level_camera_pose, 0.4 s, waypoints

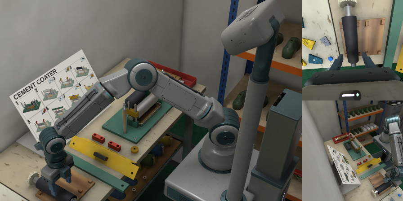R -312 1117 919, -1 100 -1, 55 1 83, 61. Base. Camera 1208, 0 62 78, 100 -1 0
R422779480499600499555501583061 B500500500

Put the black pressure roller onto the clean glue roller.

R415787484
